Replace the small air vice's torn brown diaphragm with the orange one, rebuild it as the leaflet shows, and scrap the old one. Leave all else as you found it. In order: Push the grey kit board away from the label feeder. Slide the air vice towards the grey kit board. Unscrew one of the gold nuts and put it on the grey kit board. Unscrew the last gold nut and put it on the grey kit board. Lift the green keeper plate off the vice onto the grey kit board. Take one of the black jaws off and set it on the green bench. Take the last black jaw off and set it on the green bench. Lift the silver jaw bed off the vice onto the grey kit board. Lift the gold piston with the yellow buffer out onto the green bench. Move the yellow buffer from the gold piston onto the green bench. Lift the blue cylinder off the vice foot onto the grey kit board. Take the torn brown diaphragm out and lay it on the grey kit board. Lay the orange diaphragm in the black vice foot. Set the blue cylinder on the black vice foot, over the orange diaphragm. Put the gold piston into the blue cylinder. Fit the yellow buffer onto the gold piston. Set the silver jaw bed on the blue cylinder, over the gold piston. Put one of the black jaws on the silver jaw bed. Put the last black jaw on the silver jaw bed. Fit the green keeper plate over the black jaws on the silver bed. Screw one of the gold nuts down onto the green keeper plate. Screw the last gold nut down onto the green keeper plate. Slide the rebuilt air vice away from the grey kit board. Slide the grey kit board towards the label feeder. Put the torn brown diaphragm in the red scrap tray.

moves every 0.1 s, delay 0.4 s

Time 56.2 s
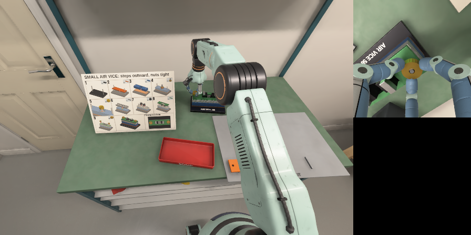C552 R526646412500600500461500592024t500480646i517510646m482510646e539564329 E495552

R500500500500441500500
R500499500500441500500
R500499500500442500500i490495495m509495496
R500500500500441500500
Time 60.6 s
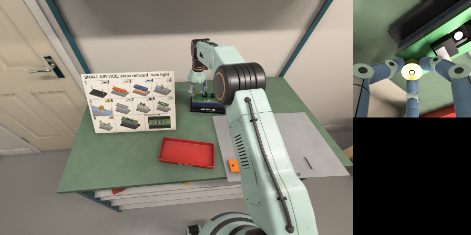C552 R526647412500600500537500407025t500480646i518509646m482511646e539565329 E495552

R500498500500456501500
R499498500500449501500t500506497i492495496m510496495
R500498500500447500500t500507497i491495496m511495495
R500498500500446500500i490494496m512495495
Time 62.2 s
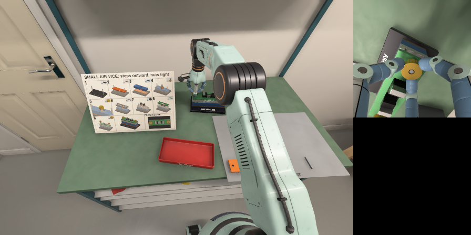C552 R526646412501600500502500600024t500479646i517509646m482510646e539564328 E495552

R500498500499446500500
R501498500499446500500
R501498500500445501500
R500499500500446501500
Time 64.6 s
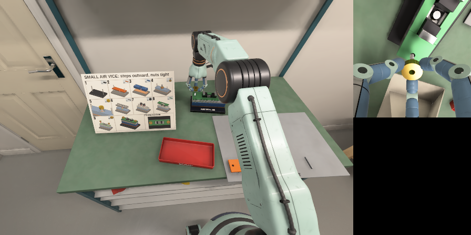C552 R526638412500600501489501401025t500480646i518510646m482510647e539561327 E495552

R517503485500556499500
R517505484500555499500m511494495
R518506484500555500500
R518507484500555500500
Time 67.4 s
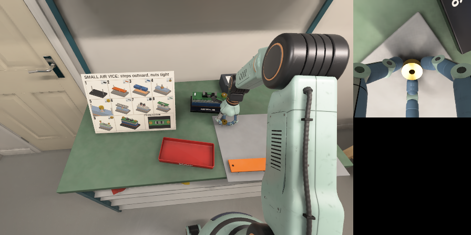C552 R564666377500600500591500540032t500475646i521511646m479513647e559542317 E495552

R500469504500507499500
R500461510500516500500i501501501
R501462519500531500500
R502468527500544500500
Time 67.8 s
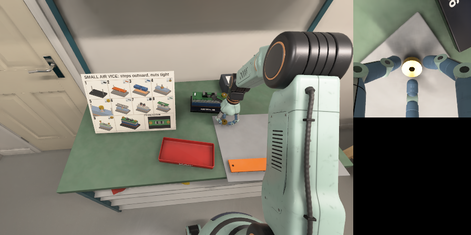C552 R564663377500600500592500540037t500474646i523513646m477514647e558541316 E495552

R501476531500550500500
R501484531500551499500
R501489532500552499500
R501492531500552500500
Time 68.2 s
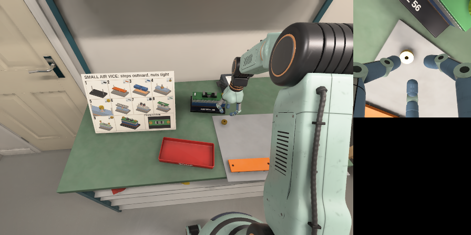C552 R565647383500600500600500506038t500473646i524514647m477514647e558536312 E495552

R501495530500550500500
R501497528500547499500
R501499522501537499500
R500500515501525499500
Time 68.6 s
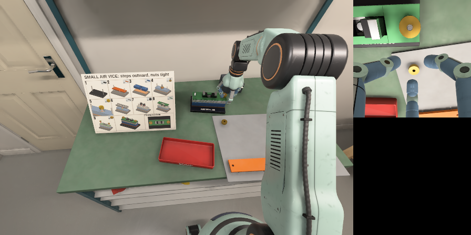C552 R565640397500600500575500433039t500473646i524514647m477514647e558542317 E495552

R500500507500513500500
R500500502
hold
hold
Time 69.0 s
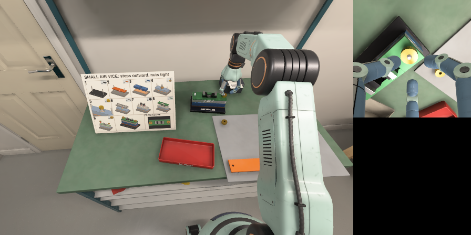C552 R566639408500600500521500402039t500473646i524514647m477514647e559553324 E495552

R501509500
R501518500
R501521500
R500518500t500504501i495497500m504497500
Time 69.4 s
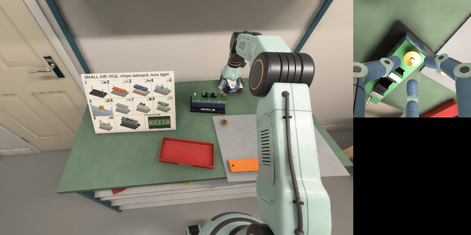C552 R565639409500600500514500401039t500473646i524514647m477514647e559555325 E495552

R500511500
R500504500t500504500i494497499m505497500
R500501500501499500500t500506500i494497500m505497500
Rt500506500i495497500m505497500
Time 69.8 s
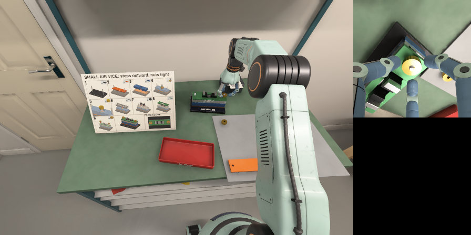C552 R566646409500600499514499401038t500473646i524514647m477514647e559558326 E495552

Rt500501500i499499500m501499500
Rt500507496i490494494m510494494
Rt500514492i481489488m519489488
Rt500520490i475486484m525486484
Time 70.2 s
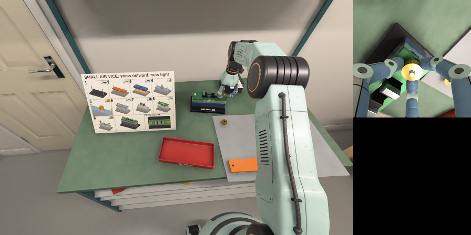C552 R566648409500600500515500401026t500479647i518511647m481511647e559559327 E495552

hold
Rt500518491i477487485m523487486
hold
hold
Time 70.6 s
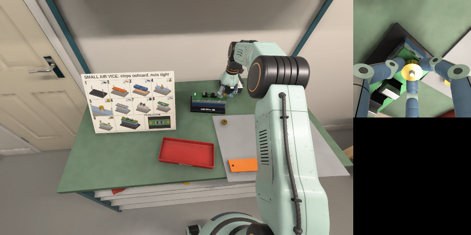C552 R566648409500600500515500401023t500481646i517510646m483510646e559558327 E495552

R500499500
R500498500
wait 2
R500498500500497500500
R500499500500493500500
R500499500500490500500
R500498500500489500500
R500498500500489500500
R499499500500488500500i479484486m526489485
R499499500500488500500
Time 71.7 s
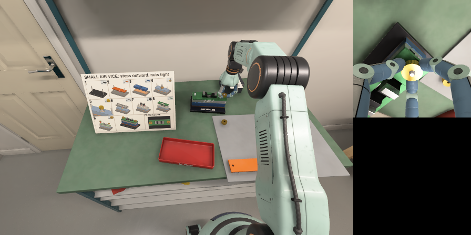C552 R566648409500600500520500402023t500481646i516510646m483509646e559558327 E495552

R499498500500488500500i481482486m527492485
R499498500500488500500
R499499499500488500500i482480486m528494485
R500499499500488500500i483478486m529495485
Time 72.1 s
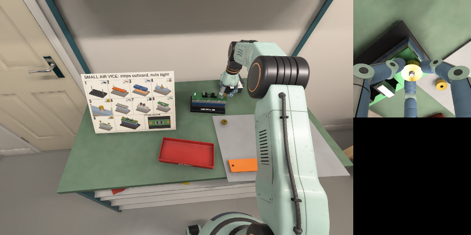C552 R566648409500600500536500407023t500481646i514512646m481507646e559559327 E495552

R500498500500488500500
R501499500500487500500i483476485m528497486
R501499500500486500500i484474485m528499486
R501498500500484500500
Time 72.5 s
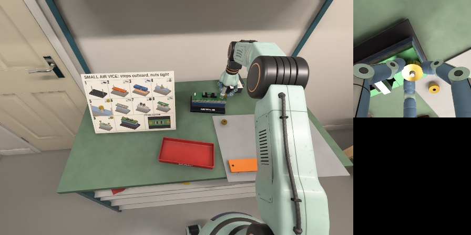C552 R566648409500600500552500414023t500481646i514514646m481506646e559559327 E495552

R501498501500482500500i485472485m529502487
R501499501500481500500t499518491i486471485m529503487
R501499501500480500500
R501499501500479500500t499518491i485470484m529503486
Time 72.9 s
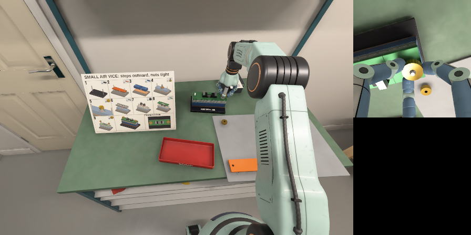C552 R566648409500600500567500426023t500481646i513516646m482503645e559558327 E495552

R502499502500479500500t499514494i482481488m520496490
R502499504500486501500t500505498i491495497m504496498
Rt500499500i496506500m495496501
R501498502t500497500i500506500m495497500
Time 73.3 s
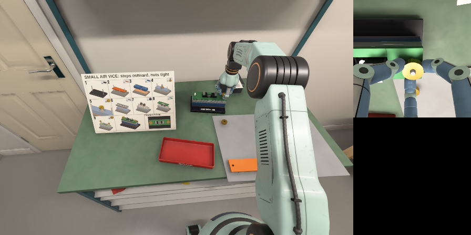C552 R565648409500600500585500447023t500481646i518512647m485508646e559558327 E495552

R501496501t500503499i494499498m503495498
R500497500t500511496i485492493m514490493
Rt500512496i484491493m517490492
Rt500513494i484491491m519490490
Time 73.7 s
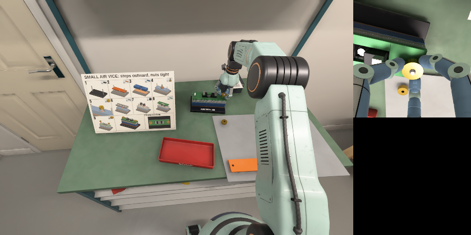C552 R566648409500600500594500465025t500479646i520509647m485513647e559559327 E495552

R500499500500497500500t500515493i482490490m520489489
R500499500500477500500t500516493i480489489m522488488
R500499500500455500500t500517492i478488487m524487486
R500499500500445500500t500519491i477486486m526486484
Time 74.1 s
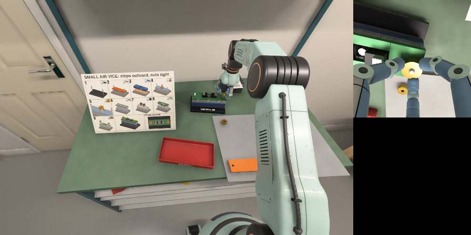C552 R566647409500600500594500465024t500480646i517510646m484511647e559558327 E495552

R500499500500444501500
R500499500500444501500
R500499500500443501500
R500499500500444500500
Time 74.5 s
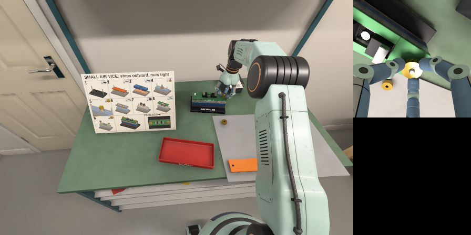C552 R566647409500600500599500511023t500480646i517510646m484512647e559558327 E495552

R500499500500444500500
R500499500500443501500
R500499500500443501500i476488486m525487484
R500499500500443500500
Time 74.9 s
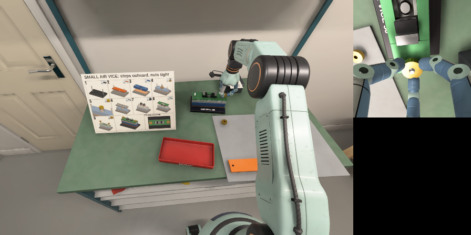C552 R566647409500600500557500582023t500480646i517509646m485512646e559558327 E495552

R500499500500443500500
R500499500500444501500
R500499500500444500500
R500499500500443500500
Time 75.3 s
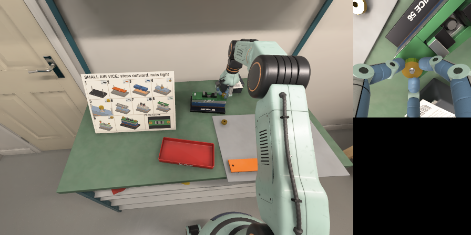C552 R566647409500600500474500597023t500480646i517509646m485512646e559558326 E495552

R500499500500443500500
R500499500500444500500
R500499500500443500500
R500499500500444500500
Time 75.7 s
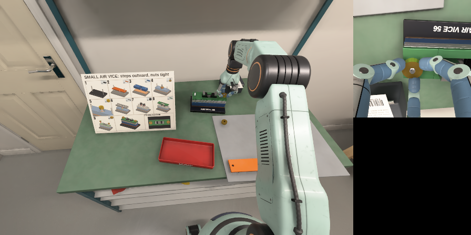C552 R566647409500600501410500543023t500481646i517510646m485512646e559558326 E495552

R500499500500444500500
R500499500500443501500i475488485m526487484
R500499500499448501500t500514494i481490490m520490489
R500499500500468500500t500505498i493497497m507496497
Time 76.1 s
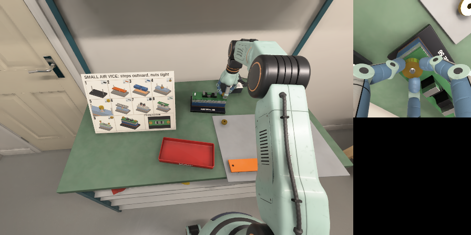C552 R566647409500600500409500459023t500481646i517510646m485513646e559558326 E495552

R500499500500494500500t500499500i501500500m499500500
R500499499500524500500t500497500i502501500m497501500
R500498500500546499500t500496500i503502500m496502500
R500498500500556499500
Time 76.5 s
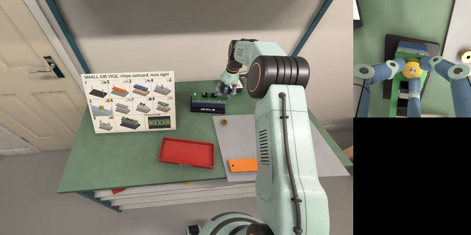C552 R566647409500600500465500407023t500481646i518510647m485513647e559558327 E495552

R500498500500559499500
R500498500500558500500t500499500m498499500
R500499500500559500500t500499500m498498500
R500499500500558499500
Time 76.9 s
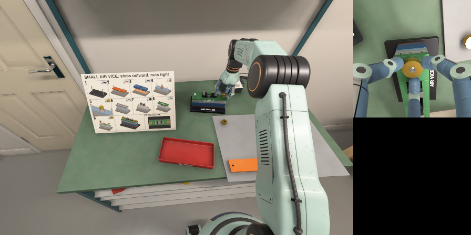C552 R566646409500600500428500430031t500477647i521511647m482515647e559558327 E495552

R500500500500558499500
R500500500500558500500
R500500500500559500500
R500500500500559500500
